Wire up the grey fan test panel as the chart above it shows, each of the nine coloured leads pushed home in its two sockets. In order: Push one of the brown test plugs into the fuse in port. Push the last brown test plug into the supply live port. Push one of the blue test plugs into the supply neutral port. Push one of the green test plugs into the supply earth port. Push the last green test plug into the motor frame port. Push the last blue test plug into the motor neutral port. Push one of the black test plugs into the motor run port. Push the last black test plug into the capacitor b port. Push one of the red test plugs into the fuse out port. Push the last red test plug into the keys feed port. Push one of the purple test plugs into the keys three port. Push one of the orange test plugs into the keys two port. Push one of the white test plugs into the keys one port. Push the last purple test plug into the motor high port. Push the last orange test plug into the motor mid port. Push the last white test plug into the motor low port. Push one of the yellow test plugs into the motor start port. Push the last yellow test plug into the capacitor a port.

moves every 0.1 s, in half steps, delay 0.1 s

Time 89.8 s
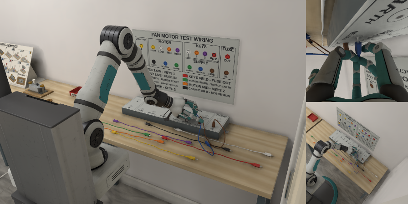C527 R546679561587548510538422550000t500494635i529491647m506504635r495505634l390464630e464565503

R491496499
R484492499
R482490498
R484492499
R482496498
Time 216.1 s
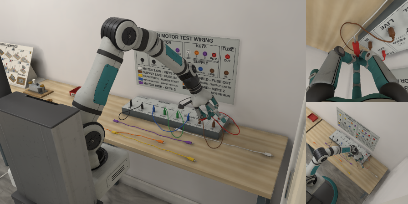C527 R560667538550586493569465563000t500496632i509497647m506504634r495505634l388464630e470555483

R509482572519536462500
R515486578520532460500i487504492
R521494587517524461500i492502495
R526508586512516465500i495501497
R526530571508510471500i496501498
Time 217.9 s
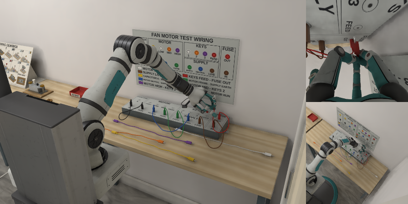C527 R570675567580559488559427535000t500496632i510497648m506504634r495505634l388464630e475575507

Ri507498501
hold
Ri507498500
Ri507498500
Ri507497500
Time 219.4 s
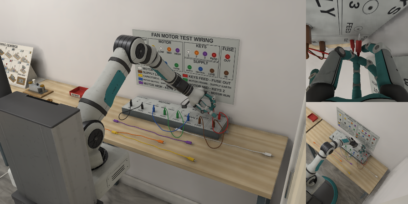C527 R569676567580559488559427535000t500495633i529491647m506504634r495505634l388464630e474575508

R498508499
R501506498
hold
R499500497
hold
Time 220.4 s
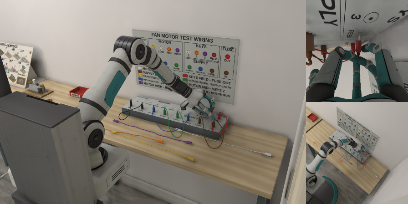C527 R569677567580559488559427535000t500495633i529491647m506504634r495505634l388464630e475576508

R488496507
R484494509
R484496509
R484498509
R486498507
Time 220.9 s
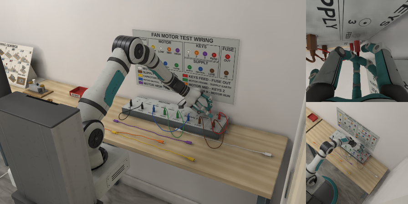C527 R564677570580559488559427535000t500495633i529491647m506504634r495505634l388464630e473576509

R492502502
R498508499
R501514496
R501518496
R501520496
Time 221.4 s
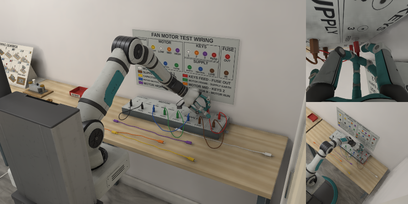C527 R564678570580559488558427535000t500495633i529491647m506504634r495505634l388464630e472577510

R501518496
R501520496
R501520496
R501522496
R501518496
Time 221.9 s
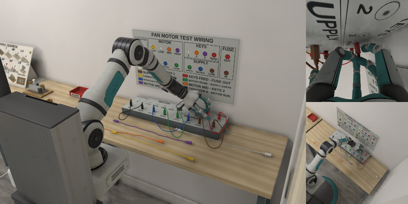C527 R564680570580558488558427535000t500496632i529491647m506505634r495505634l388464630e473578511

R501518496
hold
hold
R501510496t500495500i568478494m499503498r499502498l499500500
R501502496t500490500i578475487m501506498r497506498
R499498497t500485500i570477479m504509498r494509498
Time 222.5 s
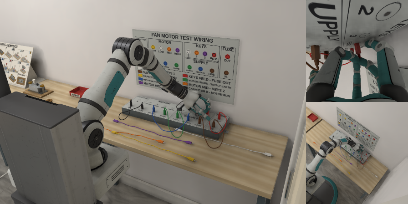C527 R564679570580558489558426534006t500489632i567491651m506509632r493509632l387464629e473577511

R497502498i558474473m505509499r495508498
R491502499497500505500t500496501i550470469m503504501r498504501
R488492497496500509500t500501500i532474471m501500501r500500501
R479476503498498521500t500503500i531474469
R472460505501496534500i526478469l500500499
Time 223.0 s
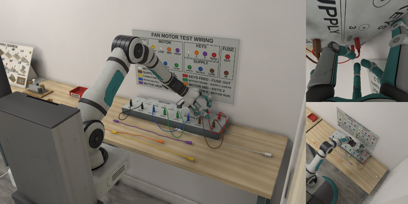C527 R561675571574567488566432532017t500483632i620462621m510513632r490514632l387464630e472574508

R474444502504496544500i513487478
R481436499506498548500i500499500l499499499
R486456495510504538500i495505507l498499498
R490484490514514529500i494506509l496499496
R489498480520528528500i494505507l498500498
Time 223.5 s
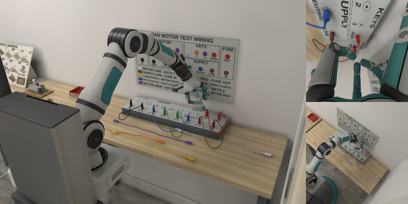C527 R555667570549587493585454525016t500484632i617461624m510513632r491513632l388464630e472566500

R486500471525542534500
R479500464526554532500
R475504461525560527500
R474504460522566517500
R473504458518572512500
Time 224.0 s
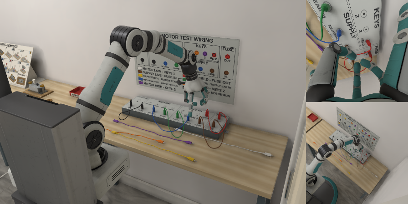C527 R549668561523597497593477470016t500484632i613463629m510513632r491513632l387464629e474563494

R470506458518572510500
R470506458516572508500
R470504458513574509500
R472506459512574508500
R472506459512574508500
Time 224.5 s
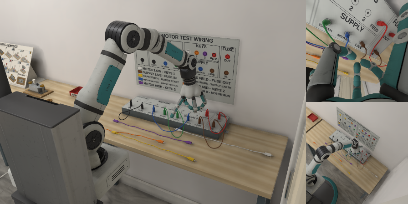C527 R540670549513599499546493411016t500484632i613463629m510513632r491513632l387464629e472557487

R470506458509574508500
R470506458508574510500
R470506458506572509500
R470506458506572509500
R472510459504570508500
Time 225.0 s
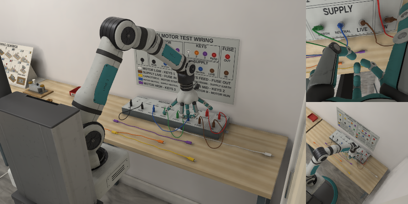C527 R533672540505600500485501401016t500484632i613463629m510513632r491513632l387464629e469553481

R473526462502558508500
R473542465501542506500
R480544472501524503500
R486538481
R492522490
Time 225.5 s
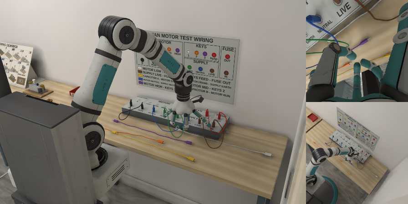C527 R527682532500600500453500412016t500484632i613463629m510513632r491513632l387464629e469553480

R498506496500500500500
R499498497
hold
R501502498
R500524500
R497550501500498500500
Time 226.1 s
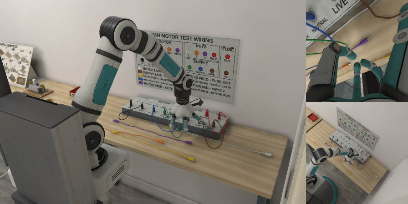C527 R527685531500600500453500412016t500484632i613463629m510513632r491513632l387464629e471554481

R497558501
R498552499502498501500
R497544498502498501500
R498538499501498498500
R498528499
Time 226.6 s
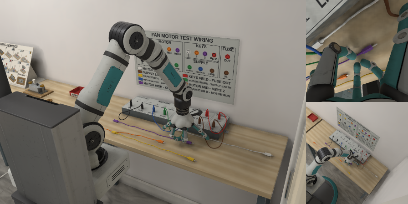C527 R526699532500600500455500411016t500484632i613463629m510513632r491513632l387464629e476560486

R498518499500498500500
hold
hold
Ri500500501
R499500497
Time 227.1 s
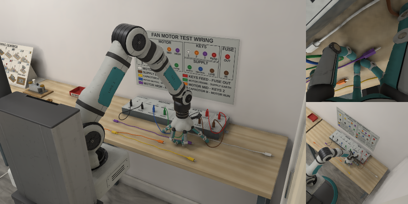C527 R526701532500600500455500410016t500484632i613463628m510513632r491513632l387464629e477561487

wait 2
R501502498
hold
Ri499501501r500500501
Rm500500501
Rt500499501
Rt500501501r500499501
Rt500504500m498497500r503497500
Rt500505500m497496500r503496500
R498502499t500505500r503496500
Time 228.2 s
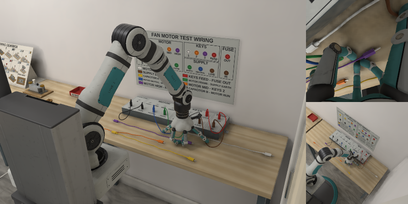C527 R526701532500600500455500410011t500487632i612464629m508512632r492511632l387464629e478561487

Rt500504500m497496500r503496500
Rt500504500
Rt500505500m497497500r503496500
Rt500505500m497496500r504496501
Rt500501500m496495501r504495502
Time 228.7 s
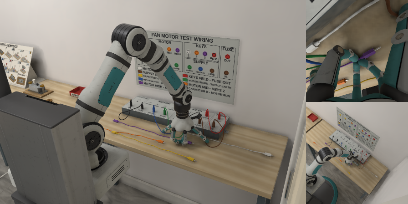C527 R526701532500600500455500410002t500492633i612464629m506508633r494507633l387464629e477561487

Rt500500499m495494501r501500499
Rm495494499
Rt500505496m497497496r504497497l501500501
Rt500512490i496501503m493493491r509491492l505501504
Rt500518485i494502505m490488486r512486487l506501505
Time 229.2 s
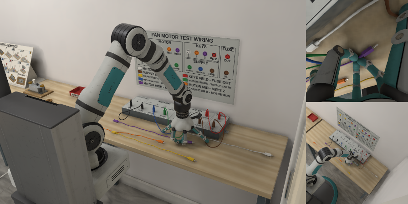C527 R526701531500600500455500411000t500491634i612464630m505505634r494506634l387464629e477561487

Rt500519482i494502505m488486484r513485484l506502505
R500498500t500518483i494502505l506502505
R498488499i494502505l506502505
R498472499i494502505l506502505
R496456499i494502504l506502504
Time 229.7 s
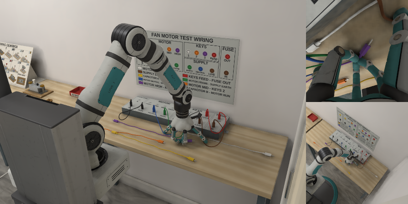C527 R526700532500600500455500411000t500493633i604466636m505505633r494505633l396466636e476559486

R492444502i494502504l506502504
R489438502i493502504l506502504
R492456502i493502504l507502504
Ri493502504
Ri494502503l504501502
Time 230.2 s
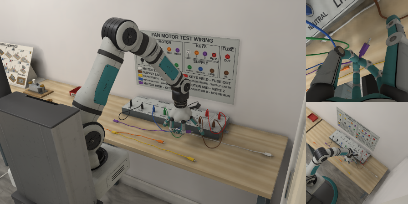C527 R524687532500600500455500411000t500493633i594470643m505505633r494505633l406469643e470554482

Rl504501502
Ri497501501l504501502
hold
Rl499500499
Ri495501501l490497494
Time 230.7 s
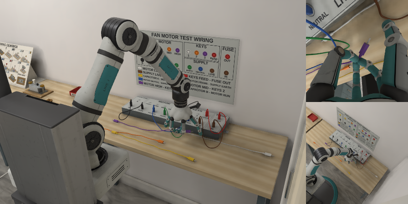C527 R524687532500600500455500411000t500493633i589471645m505505633r494505633l410470645e471554482

Ri484505506l488496492
Ri484505505l488496492
Ri484506504l489497492
Ri483506503l489497491
Ri484505502
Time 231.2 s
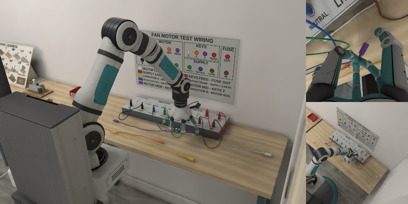C527 R524687532500600500455500411000t500493633i567478651m505505633r494505633l393465633e471554482

Ri486504502
Ri488504501
Ri488504501
Ri489504501
Ri489504500
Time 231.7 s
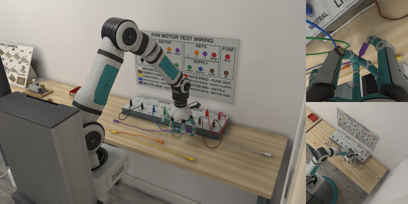C527 R524687532500600500455500411000t500493633i548485653m505505633r494505633l389464630e471554482

Ri488504500
Ri488504499
Ri488504499
Ri488504498
Ri489503498
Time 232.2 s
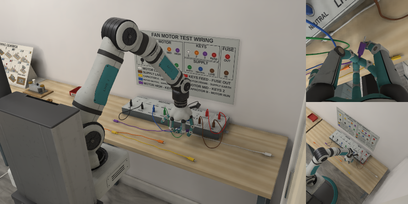C527 R524687532500600500455500411000t500493633i532490653m505505633r494505633l389464630e471554482

Ri489503498
Ri489503498
Ri490502498
R499496497i490502498
R501484496500496500500i489502497
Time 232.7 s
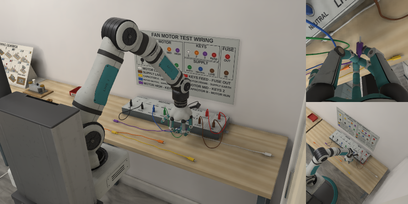C527 R524687532500600500455500411000t500493633i518494650m505505633r494505633l389464630e470554482

R499468494501488498500i488503495
R498442489501478498500i485503493
R497418483498468499500i485503492
R496404478498462499500i485503491
R495402472499460497500i485503491
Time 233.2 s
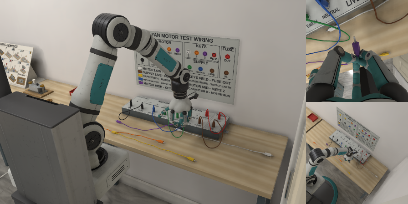C527 R524670529501600500477501403000t500495632i509497647m505504633r494505633l389464630e462548473

R494404462498460496500i485503491
R492406456496460495500
R491408453497458493500
R492408451497458493500r513486485
R491408450496460495500
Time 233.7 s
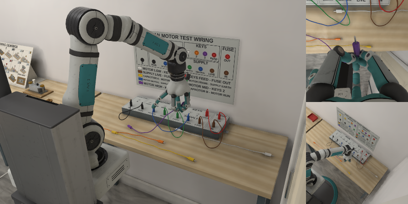C527 R522645518507600500516499401000t500495632i508497646m505504634r494505633l389464630e446541458

R491410453495460494500
R498426467493458493500
R507448486492458490500i485502491
R519480515491454484500
R527508542489452480500
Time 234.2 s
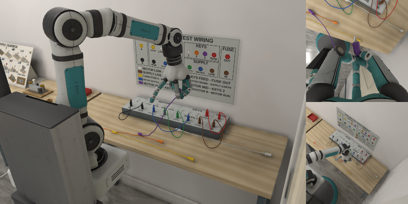C527 R523628512517599499554490416000t500495632i508497646m505504634r494505633l389464630e437540450

R533526559486452478500
R535532565484452477500
R537534566482452476500
R537536566482452476500
R535536565480454476500
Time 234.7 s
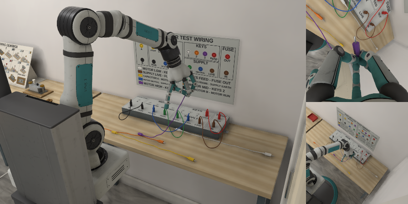C527 R533637530538592497580465451000t500495631i508497646m505504634r494504633l389464630e446541461

R535534565477454477500
R535534565475456476500
R537536564474456478500
R538536565471458478500
R538536565470460477500
